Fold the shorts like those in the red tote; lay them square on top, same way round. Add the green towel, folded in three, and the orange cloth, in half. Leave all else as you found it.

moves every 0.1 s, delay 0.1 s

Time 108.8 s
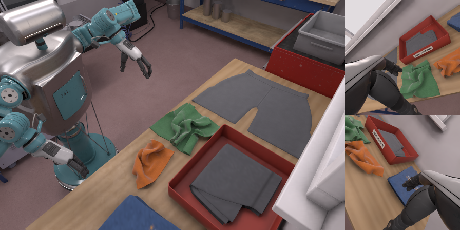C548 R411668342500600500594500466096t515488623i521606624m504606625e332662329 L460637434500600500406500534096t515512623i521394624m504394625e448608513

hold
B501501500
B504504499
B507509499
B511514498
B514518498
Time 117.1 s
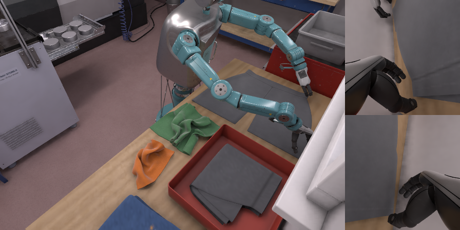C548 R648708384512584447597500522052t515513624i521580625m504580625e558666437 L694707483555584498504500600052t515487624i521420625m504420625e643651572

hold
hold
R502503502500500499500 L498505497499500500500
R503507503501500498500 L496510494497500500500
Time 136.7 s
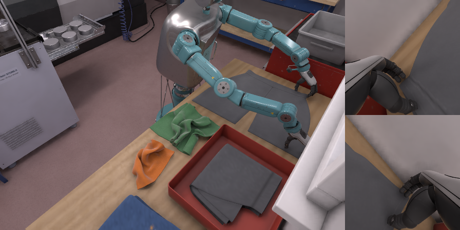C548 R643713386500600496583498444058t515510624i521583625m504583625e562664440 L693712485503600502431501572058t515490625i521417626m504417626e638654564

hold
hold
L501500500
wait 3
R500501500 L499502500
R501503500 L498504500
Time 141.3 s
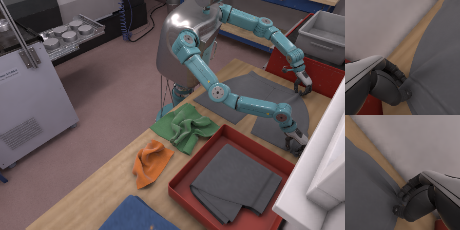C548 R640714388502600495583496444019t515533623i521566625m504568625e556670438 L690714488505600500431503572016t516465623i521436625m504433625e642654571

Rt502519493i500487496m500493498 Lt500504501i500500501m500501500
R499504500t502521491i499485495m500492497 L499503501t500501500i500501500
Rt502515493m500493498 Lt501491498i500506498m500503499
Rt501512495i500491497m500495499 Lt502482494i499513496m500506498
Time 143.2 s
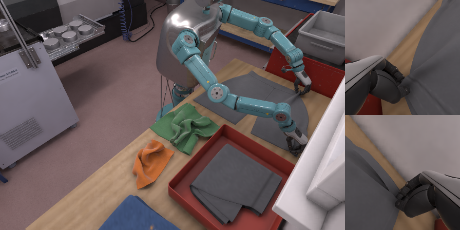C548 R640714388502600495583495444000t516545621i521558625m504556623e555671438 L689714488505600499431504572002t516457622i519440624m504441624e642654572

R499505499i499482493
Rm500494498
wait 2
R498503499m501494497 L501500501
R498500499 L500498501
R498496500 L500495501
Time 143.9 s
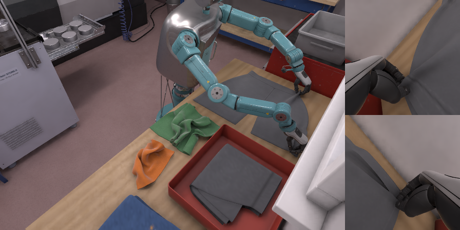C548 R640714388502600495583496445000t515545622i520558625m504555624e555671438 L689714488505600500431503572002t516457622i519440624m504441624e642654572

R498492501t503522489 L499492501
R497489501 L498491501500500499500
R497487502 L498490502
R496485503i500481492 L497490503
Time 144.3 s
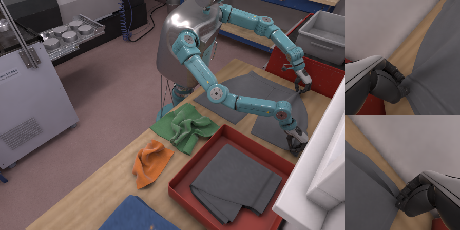C548 R639711389501600495583496444000t515545622i520558625m505555624e554671437 L689711489505600500431504572002t516458622i519440624m504441624e643653573

R495482504m500493497 L497489504
R493480506 L495488504
R493480506 L495488504
R495487503 L497493503
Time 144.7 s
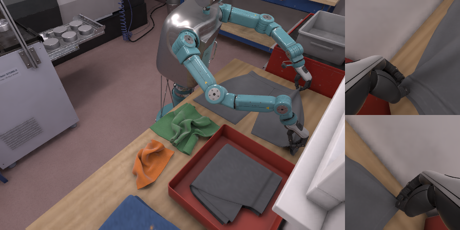C548 R637704391501600495583496444000t515545622i520558625m504555624e551671435 L687707490505600500431504572002t516458622i519440624m504441624e644650577

hold
hold
R500500500
hold
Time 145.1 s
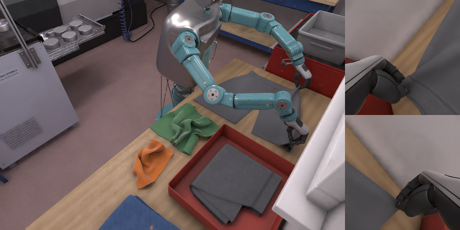C548 R636700391501600495583496444000t515545622i520558625m504555624e550670434 L686705491505600500431504572002t516458622i519440624m504441624e645649578

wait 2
R500500500
hold
R499497501e496498497 L499498501
R496491504500500499500 L497495502499498499500e502494505
R492485506499499498500 L496491504498497499500
R489481509499498498500 L494488505498497498500
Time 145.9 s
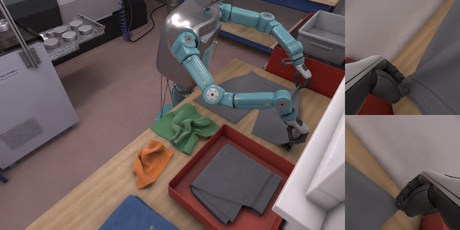C548 R635699392502600495583496444000t515545622i520558625m504555624e549670433 L686704491506600499430504571002t516458622i519440624m504441624e645648579

R487478510499498498500 L494487505498497498500
R487476511499498497500 L494486505498496498500
R487475510498497497500 L493485505498496498500
R487477510498497497500 L493486506498496498500
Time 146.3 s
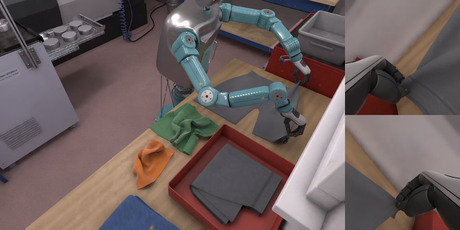C548 R631690396506600493584491447000t515545622i520558625m504555624e543671431 L684699493509600496427509568002t515457622i519440624m504441624e647646583

R488478509499498498500 L493487505498496498500
R490481508499499498500 L495489505499497498500
R493486506499499499500 L496492503499498498500
hold
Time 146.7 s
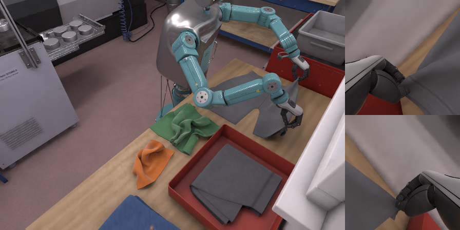C548 R626680400510599490585486450000t515545622i520558625m504555624e538670428 L681693495512599494424513564002t515457622i519440624m504441624e648644587

hold
R500500500
hold
hold
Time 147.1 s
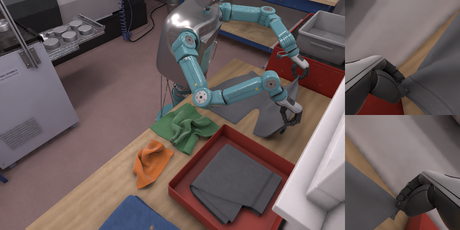C548 R625679401510599490586486450000t515545622i520558625m504555624e537670428 L681693496513599494423514563002t515457622i519440624m504441624e648643587

B499501499
B495506495
B487515488
B479525481
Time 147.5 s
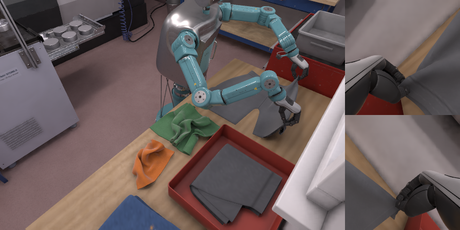C548 R623679402510599490585486449000t515545622i520558625m504555624e536670429 L680693496513599494424514564002t515457622i519440624m504441624e648643588

R499498502 B472534474
B467540468
B463545464
L500499501 B461548462
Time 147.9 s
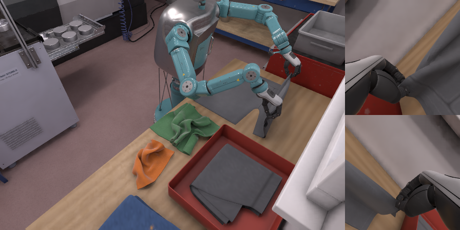C548 R606679414509599489581486442000t515545622i520558625m504555624e523670446 L670693503512599493430514570002t516457622i519440624m504441624e646643595

B460550461
Li501518493 B460549462
B463546464
B467541468
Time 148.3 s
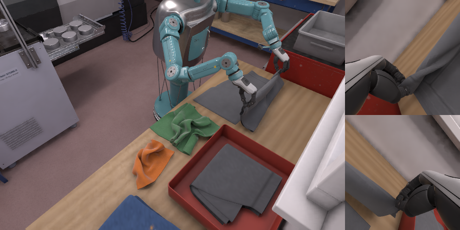C548 R584679433508599488573486433000t515545622i520558625m504555624e506670474 L659692513512599491438514577002t516458622i520440624m504441624e645643608

B472534473
Lt502478490 B478526479
B486517486
Lm501508497 B494507494
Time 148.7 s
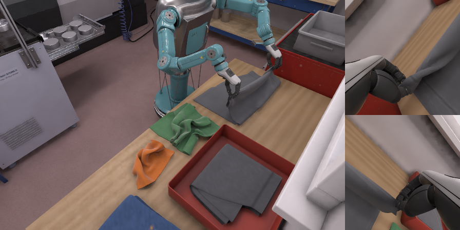C548 R571679446507599487568486428000t515545622i520558625m504555624e495670496 L652692521511599490444514582002t517458622i520440625m504441624e646643617

hold
hold
Lt502478489i499519492
hold
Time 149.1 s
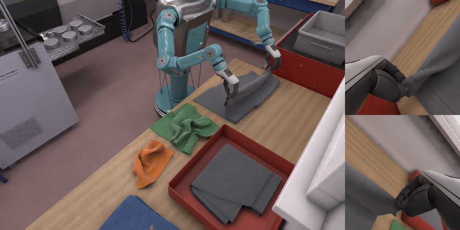C548 R570679446507599487568486428000t515545622i520558625m504555624e494670498 L651693521511599490445514582002t517457622i520440625m505441624e646643618

hold
hold
hold
Li502519493
hold
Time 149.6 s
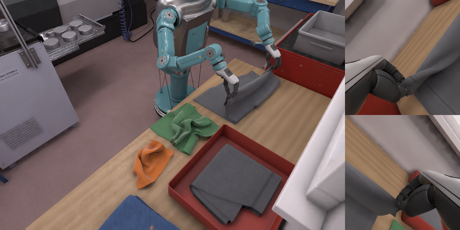C548 R570679447507599487568486428000t515545622i520558625m504555624e494670498 L651692521511599490445514582002t516457622i518440625m505441624e646643618

hold
Lt501477489m500508496
hold
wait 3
R492506507500499499500 L495503504499499500500
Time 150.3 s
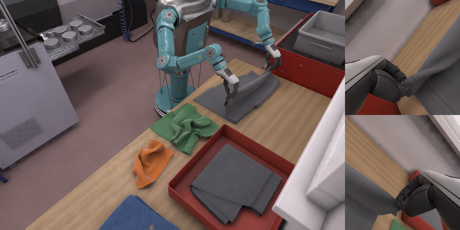C548 R570679447507599487568486428000t515545622i520558625m504555624e494670498 L651692521511599490445514582002t518458623i522441625m505441624e646643618

R483512515 L490506508
R479516518500498499500 L488508510498499500500
R480515517500498498500 L489507509498499500500
R481517516500498498500 L490509509499498501500
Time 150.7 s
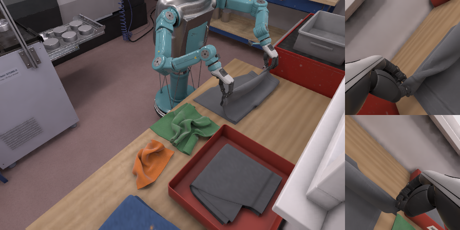C548 R565683451508599487569485429000t515545622i520558625m504555624e486674500 L648694524511599489444516581002t518458623i522441625m505441624e647645621

R482517515500498498500 L490509509499498501500
R483517515501498499500 L490509508
R483517515501498499500 L491509508498499500500
R484518514500498499500 L492510508498498500500
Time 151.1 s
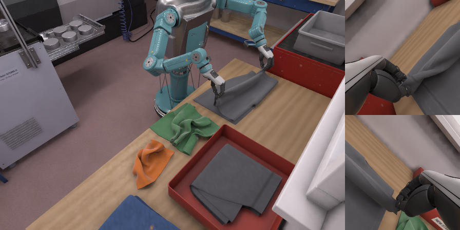C548 R558690458511599487570483431000t515545622i520558625m504555624e473677504 L644698527511599487442517580002t518458623i522441625m505441624e648647623

R485519513 L492510507
R485519513499499499500 L492510506500498499500
R486519512499499499500 L492511506499498499500i497519492e500504501
R486520512500498499500 L493512506
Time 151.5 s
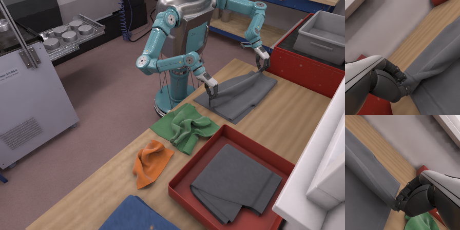C548 R552698464513598487571481432000t515545622i520558625m504555624e463679509 L641702530511598485440519578002t518458623i522441625m505441624e648651625

R487521511 L494511506499498499500
R487521511499499499500 L494512506
R489520510 L494512505499498499500
R493513506
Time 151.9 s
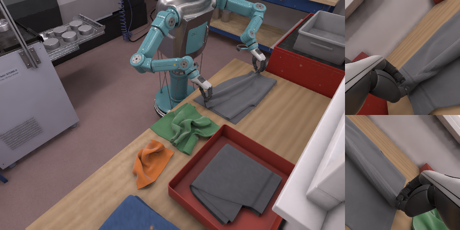C548 R546706469515598486572480434000t515545622i520558625m504555624e454679515 L638707533513598484438521576002t516458622i518441625m504441624e648653625

R497505502 L499503501
hold
L500500501
hold
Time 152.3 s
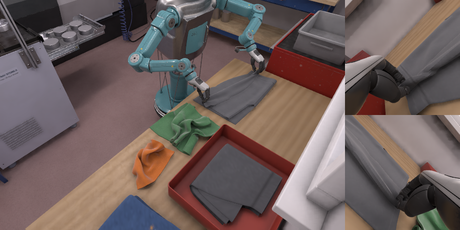C548 R545710471515598486572479434000t515545622i520558625m504555624e451679517 L637709533514598484438521575002t516458622i518441625m504441624e648655625

hold
R500500499 L498501502499500499500
R501500499 L495502505498500498500
R501500499 L494502506497500497500
L495501505496500497500t503479490i502518493m500508497
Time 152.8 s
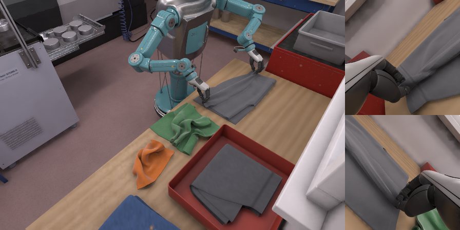C548 R545710470515598486572479434000t515545622i520558625m504555624e452680517 L636709535516597482438524575002t516458622i518441625m504441624e648656626

Rt502515493i500485494m500495498 L496500503t502482492i502515494m500506497
R500500500501499501500t501501499i501495498m500501500 L497500502500500500500t502484494i501514495m500506498
R500500500502499502500t500491502i501501500m500504501 L498500501502500501500t500489496i500511496m500504498
Rt500489502i501502500m500505501 L499499501t499501500i500504499m500501500
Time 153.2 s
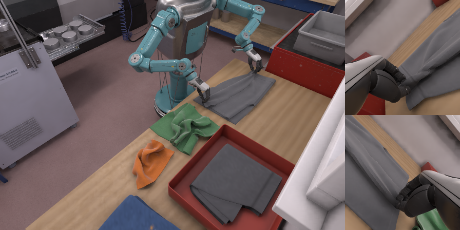C548 R545710470514598487573480435000t516543622i520558625m504556624e452679516 L635709536517596479439527574002t517458623i520441625m504441625e648657627

R501499499501500501500t499487502i501505500m500507501 L499499501502500502500t499509502i501498500m500497501
R501498500501500502500t500493502i501504501m500504501 L499499501t499509502i501499500m500498501
R500498500501500502500t500494500i500505500m500505500 L499499501501500501500t499512501i501494500m500494500
R500499500501500501500t500498500m500502500 L499498501501500501500t499506500i500498500m500499500
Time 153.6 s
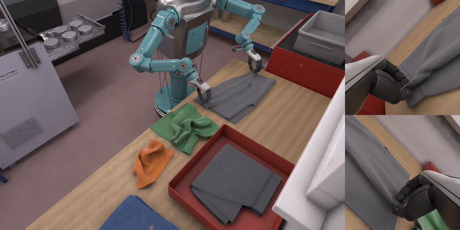C548 R545709470512599489574483434016t515531625i521562625m504562625e453679515 L634709536515597482438524575012t516466625i521439625m504439626e648656627

R500499500501500501500t500496500i500505500m500505500 L499498501502500501500t500507500i500494500m500494500
R501498500502500502500t500498500i500502500m500502500 L499498501502500502500t500501500i500499500m500499500
R501498499502500503500t500495500i500505500m500505500 L498498501503500503500t500505500i500494500m500494500
R501498499503500503500t500498500i500502500m500502500 L497498502504500503500t500501500i500498500m500498500e501491498
